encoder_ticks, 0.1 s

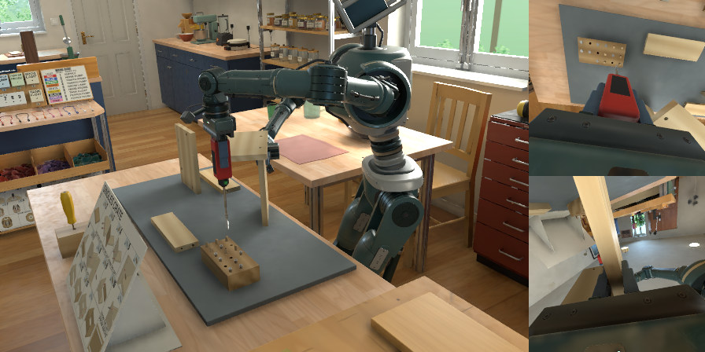R joints 56 44 -93 104 5 30 50, 376 25 192, 1 100 -1, -100 1 1, 18. L joints 121 56 -117 94 -74 88 58, 477 327 309, 0 0 -100, 41 -91 0, 42. Torso joints 441. Base. Camera 333 1534 737, 3 -93 -37, -100 -1 -5
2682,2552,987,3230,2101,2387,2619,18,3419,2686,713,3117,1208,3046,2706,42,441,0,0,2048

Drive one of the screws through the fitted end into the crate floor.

2689,2551,980,3232,2096,2380,2623,0,3426,2686,717,3121,1212,3054,2710,32,441,0,0,2048
